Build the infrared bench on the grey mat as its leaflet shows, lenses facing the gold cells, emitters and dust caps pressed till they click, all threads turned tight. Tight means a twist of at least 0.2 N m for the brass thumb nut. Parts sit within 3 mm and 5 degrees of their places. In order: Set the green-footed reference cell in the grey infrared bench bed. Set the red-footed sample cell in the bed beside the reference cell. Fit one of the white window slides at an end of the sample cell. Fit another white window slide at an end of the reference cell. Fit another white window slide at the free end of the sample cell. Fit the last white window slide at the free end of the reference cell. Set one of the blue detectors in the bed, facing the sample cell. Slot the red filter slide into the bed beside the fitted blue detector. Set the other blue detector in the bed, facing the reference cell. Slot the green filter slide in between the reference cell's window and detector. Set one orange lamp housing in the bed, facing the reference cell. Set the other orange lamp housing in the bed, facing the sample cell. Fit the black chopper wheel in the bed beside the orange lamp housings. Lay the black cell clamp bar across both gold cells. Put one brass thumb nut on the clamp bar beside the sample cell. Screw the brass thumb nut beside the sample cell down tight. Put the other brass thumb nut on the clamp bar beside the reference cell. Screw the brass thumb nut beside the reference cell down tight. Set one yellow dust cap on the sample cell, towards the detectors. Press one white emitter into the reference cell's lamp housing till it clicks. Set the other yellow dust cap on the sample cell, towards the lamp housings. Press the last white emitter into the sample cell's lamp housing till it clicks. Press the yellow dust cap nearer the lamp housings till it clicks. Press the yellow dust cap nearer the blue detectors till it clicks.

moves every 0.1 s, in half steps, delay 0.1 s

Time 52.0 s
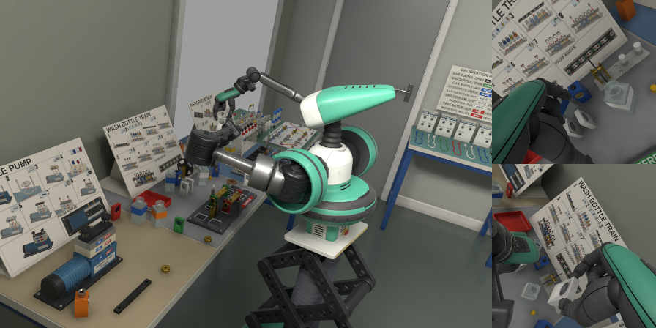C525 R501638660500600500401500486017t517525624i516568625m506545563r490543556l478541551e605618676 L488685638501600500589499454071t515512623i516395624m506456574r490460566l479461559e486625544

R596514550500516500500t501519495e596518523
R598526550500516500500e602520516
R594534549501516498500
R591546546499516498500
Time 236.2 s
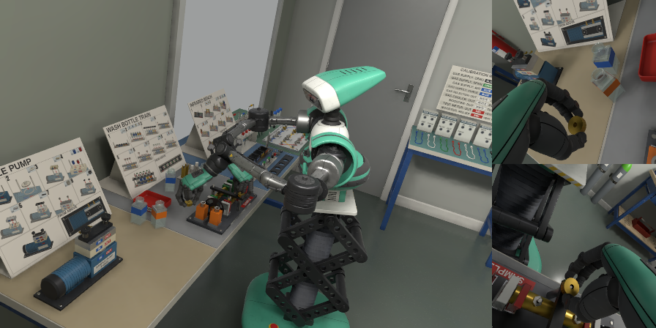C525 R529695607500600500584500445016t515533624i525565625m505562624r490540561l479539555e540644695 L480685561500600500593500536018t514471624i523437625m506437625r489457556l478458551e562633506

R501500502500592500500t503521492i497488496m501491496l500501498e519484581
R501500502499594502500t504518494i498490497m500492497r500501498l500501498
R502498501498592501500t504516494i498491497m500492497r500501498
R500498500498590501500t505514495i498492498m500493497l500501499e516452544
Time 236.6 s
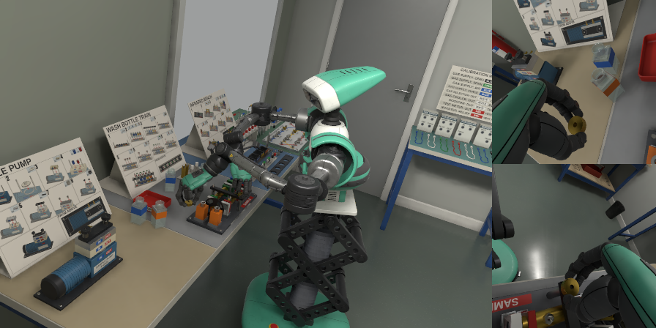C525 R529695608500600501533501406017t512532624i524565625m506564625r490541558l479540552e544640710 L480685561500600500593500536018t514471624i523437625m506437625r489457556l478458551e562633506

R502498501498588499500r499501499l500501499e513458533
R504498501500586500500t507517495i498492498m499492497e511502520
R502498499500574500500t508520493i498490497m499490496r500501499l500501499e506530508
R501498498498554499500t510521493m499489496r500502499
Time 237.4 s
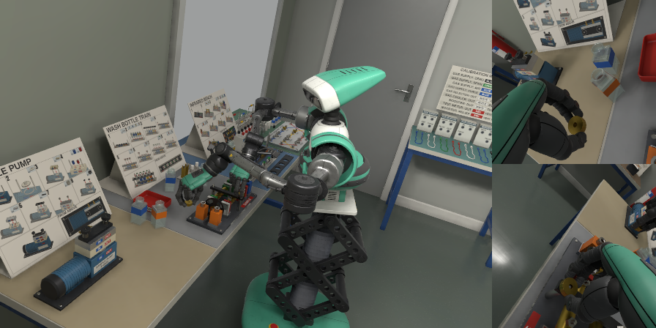C525 R529695608500600500468500405016t511533623i524565625m506562624r490543556l478542551e547638715 L480685561500600500593500536018t514471624i523437625m506437625r489457556l478458551e562632506

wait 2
Rt512521492i498487496
Rt512522492m500492496
R502498499500512500500t513522492
R504498499500528500500i497487496e497496495
R505498497501538498500
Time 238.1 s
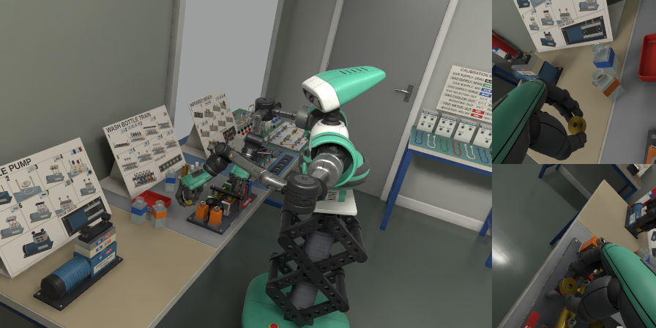C525 R529695608499600500463500407015t512533623i525565625m506561624r490543556l478542551e547638715 L480685561500600500593500536018t514471624i523437625m506437625r489457556l478458551e562632506

R505498497501542498500
R505498497500542500500t514521492m500493497
R503498497502540501500
R503498497502532501500
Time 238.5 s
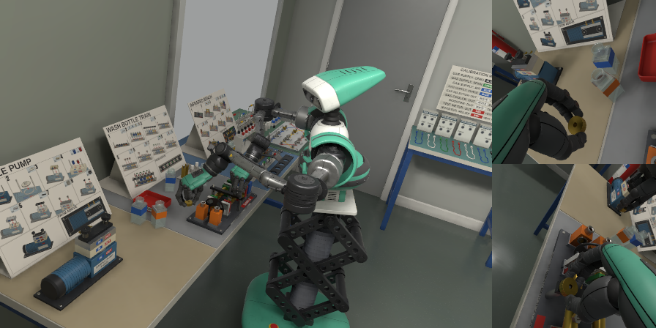C525 R529695608499600500438500421015t511533623i524565625m506560623r490543556l478542551e546639713 L480685561500600500593500536018t514471624i523437625m506437625r489457556l478458551e562632506

R508498494501522498500t515519492m500497499
R508498494501516498500
R509498492500514500500t514518494m499498500
R509498492500514500500
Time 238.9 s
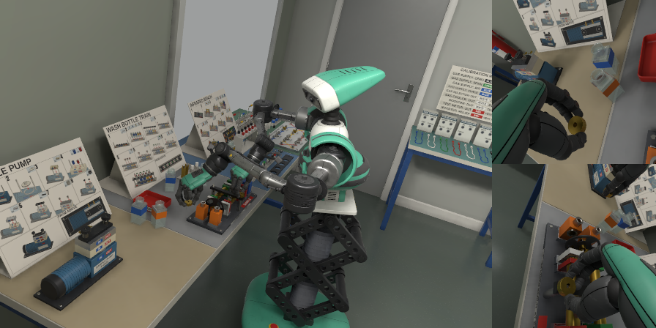C525 R528695609499600500426500433013t511534623i524565625m506558623r490543556l478542551e545640711 L480685562500600500593500536018t514471624i523437625m506437625r490457556l478458551e562632506

R509498492501514498500
R509498490501522498500t514517494m500500499e490498476
R509498490501532498500t514515495i498488496m500501500
R509498490500538500500t514514495i498489496
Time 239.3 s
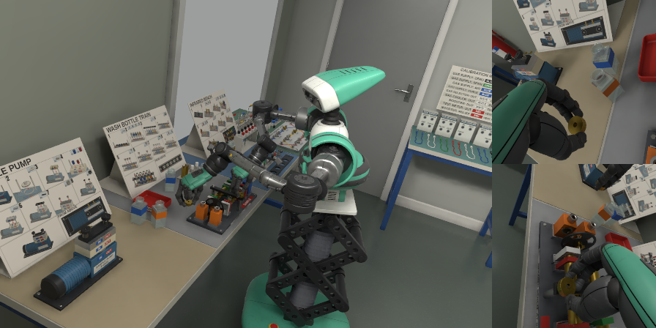C525 R529695609500600500418500443013t510534623i524565625m505558623r490543556l478542551e544640708 L480685562500600500593500536018t514471624i523437625m506437625r489457556l478458551e562632506

R507498490500540500500
R504498493501542498500t513517495
R504498493501540498500t513522492i498487496m501496499 L501498498
R504500493500540500500t513524491i497486496m500494498e489506459
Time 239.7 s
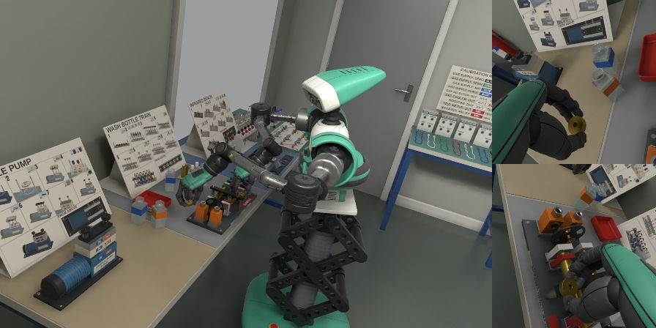C525 R529695608500600500405500468016t512532624i524565625m505561624r490543556l478542551e542643701 L480685561500600500593500536018t514471624i523437625m506437625r489457556l478458551e562632506

R502500492500540500500t514523491e490504455
R502498494502534499500
R502498494502524499500t517521492i498487496m500495498
R501500496500518500500
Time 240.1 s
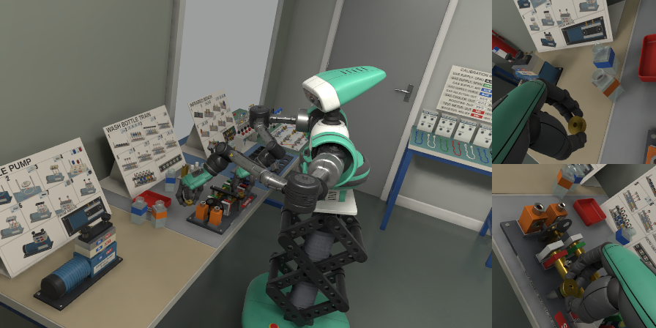C525 R530695608500600500400500493016t509532623i524565625m505561624r490543556l478542551e540644694 L480685561500600500593500536018t514471624i523437625m506437625r489457556l478458551e562632506

R501500498500496500500t516520493i497487495
hold
hold
Rm501499500
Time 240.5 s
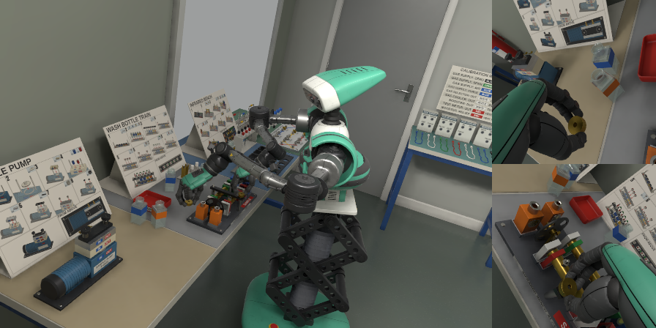C525 R529695609500600500400500491015t511532624i522565625m505559624r490543556l478542551e540644696 L480685562500600500593500536018t514471624i523437625m506437625r490457556l478458551e562632506

hold
R501500498500500500500
hold
Rt514521492i499487496m500498499
hold
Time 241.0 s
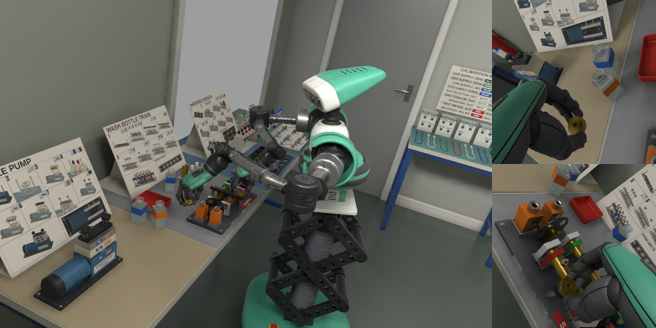C525 R529695609499600500400499490014t513533624i522565625m506558624r490543556l478542551e541644696 L480685561500600500593500536018t514471624i523437625m506437625r489457556l478458551e562632506

Rt511516495i499489497
Rt504506499i499496499m500499500
Rt500499500i499500500m500501500
Rt500499500i500501500m500502500
Rt501499500i500502500m500503500
Rt502498500i500502500m500503500
Rt502497500i500504500m500504500
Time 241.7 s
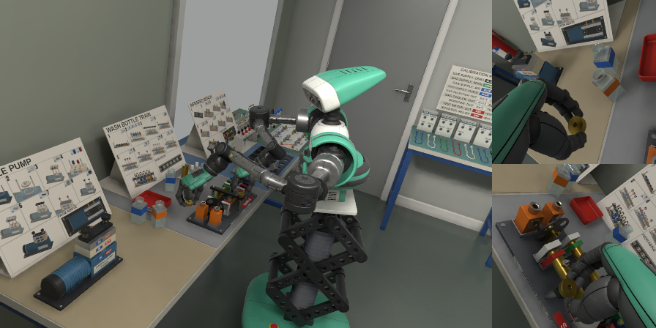C525 R529695609499600500400499491020t511530624i522567625m506561624r490543556l478542551e540644696 L480685561500600500593500536018t514471624i523437625m506437625r490457556l478458551e562632506

Rt502497500i500502500
Ri500499500
Rm500503501r500499502l500499501
Rt501499500i501499500m500503501r500500504l501497503
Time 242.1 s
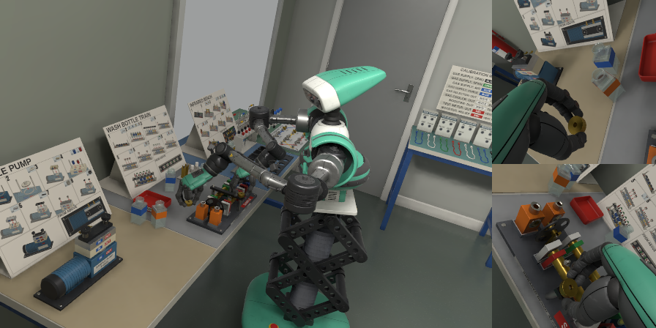C525 R529696608500600500400500491026t513526624i522568625m506566624r490542557l478541551e540644696 L480685561500600500593500536018t514471624i523437625m506437625r489457556l478458551e562632506

Rt502499500m500503501r500499504l500499504
Ri501500500r500497504l500499503
Rr500498504l500501504
Rr500499505l501499504
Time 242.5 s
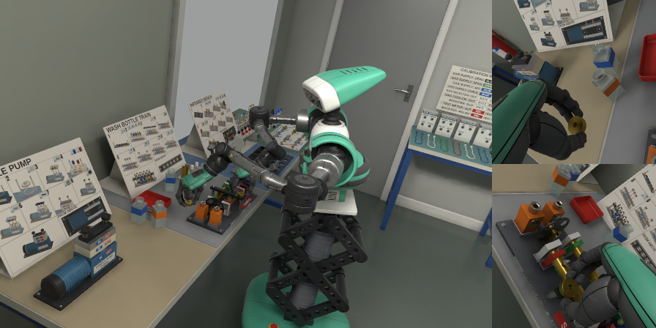C525 R529696608500600500400500491028t515526624i523568625m506568625r490540562l478540556e540644696 L480685561500600500593500536018t514471624i523437625m506437625r489457556l478458551e562632506

Rr500501503l501499504
Rr500500502
Rr500500501
Rm500501500
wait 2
R502496494501480498500
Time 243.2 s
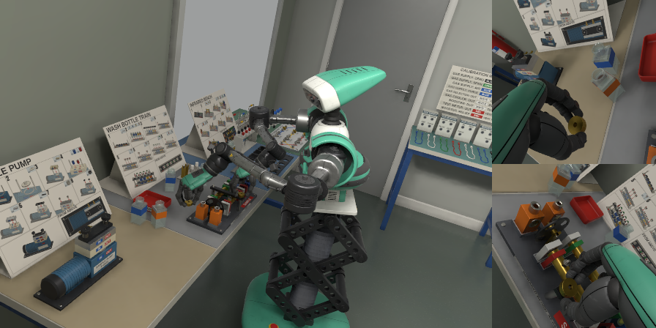C525 R529696608500600500400500491028t515526624i523568625m506569625r490540566l479539560e540644696 L480685561500600500593500536018t514471624i523437625m506437625r489457556l478458551e562632506

R503494489501456498500t501506499i500497499m500497499r500500499l500500499
R502496492500428500500t500501500i500499500m500499500r500500501l500501500e512482556
R500498500500412500500t501507499i500496499m500497499r500500499l500501499e520478573
R499498504498420499500t500498501i500497501m500497501r500500501l500500501
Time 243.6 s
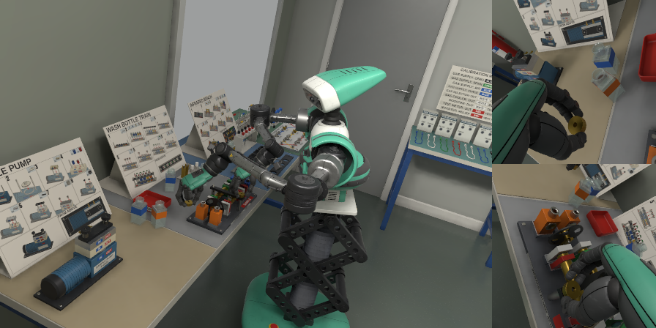C525 R530695607500600501411501454024t515528624i523567625m506567625r490540566l479539559e543641705 L480685561500600500593500536018t514471624i523437625m506437625r490457556l478458551e562632506

R499498504498440501500t499497501m500497501
R498498501498466501500t499500500i500501500m500501500
Rt501514496i499495497m500495497r500500498l500500498
Rt503527491i499488496m500489495r500500497l501500497
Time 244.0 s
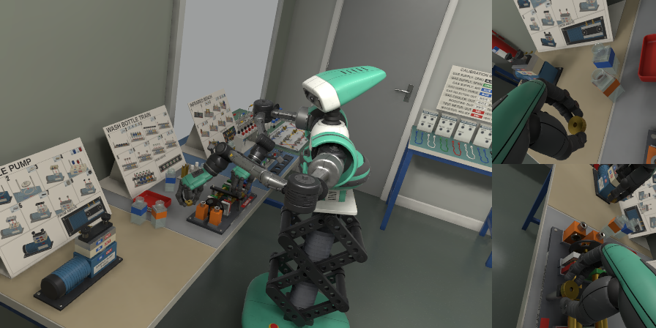C525 R530695607500600500434500425023t515527624i523564625m506566625r490540566l478539560e545640711 L480685561500600500593500536018t514471624i523437625m506437625r489457556l478458551e562632506

Rt504534486i498484495m499485494r500500497
R500498500500500500500r500500497l501501497
Rm500485494r500500497
R499498498500502500500r500500497l500500498
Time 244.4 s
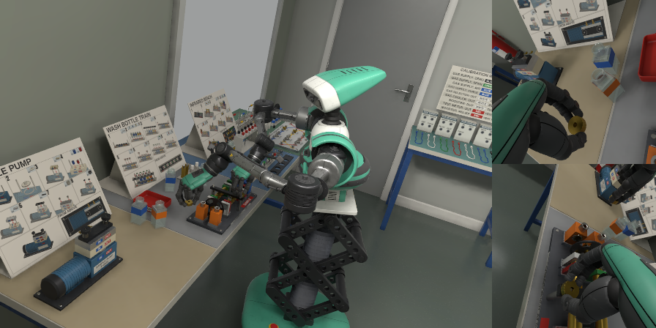C525 R530695607500600500434500425017t515531624i523562625m505563624r490540562l479540556e545640712 L480685561500600500593500536018t514471624i523437625m506437625r489457556l478458551e562632506

R501498498500516500500t503532486r500500497l500500498
R501500498500532500500t503531487m499486494l500500498
R501500498500538500500t503530488i498487495m499486494r500501497l500501498e489502474
R501500498500540500500t505528489i498488496m500487495l500501498
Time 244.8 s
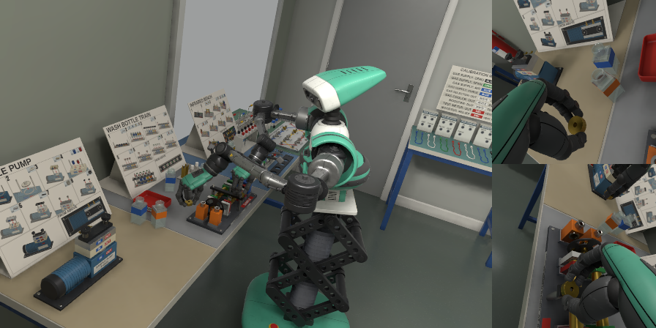C525 R530695607500600500423500436017t513531624i523561625m506564624r490540559l479540553e544641708 L480685561500600500593500536018t514471624i523437625m506437625r490457556l478458551e562632506

R500500500500540500500t507527490i498489496m500488495
R500498500501540498500t509526491i498490497r499501499l500501499
R500500500502540499500t511525491i498491497l500501499
R500500500502540501500t512523492r500501499
